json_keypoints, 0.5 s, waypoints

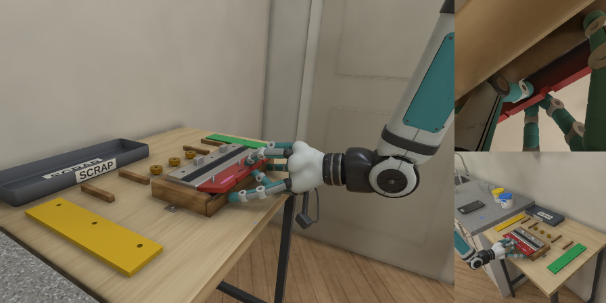R 614 -446 46, 92 -33 -20, 19 -7 98, 7, tips 0 -7 143, 89 -29 145, 6 12 146, -6 12 146, -92 -30 144. Base. Camera 572 80 258, 17 -93 -32, -98 -19 3
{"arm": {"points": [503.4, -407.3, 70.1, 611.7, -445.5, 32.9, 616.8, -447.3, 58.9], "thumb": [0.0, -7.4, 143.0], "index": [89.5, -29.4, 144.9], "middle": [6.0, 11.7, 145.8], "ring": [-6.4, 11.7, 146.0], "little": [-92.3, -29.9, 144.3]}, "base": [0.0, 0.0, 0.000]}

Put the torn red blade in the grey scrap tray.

{"arm": {"points": [501.9, -407.1, 64.6, 614.3, -446.7, 47.4, 615.5, -447.1, 67.8], "thumb": [0.0, 3.7, 134.9], "index": [89.0, -29.3, 145.1], "middle": [-3.5, -4.3, 133.8], "ring": [3.6, -4.3, 134.0], "little": [-89.7, -29.1, 145.2]}, "base": [0.1, -0.2, 0.000]}
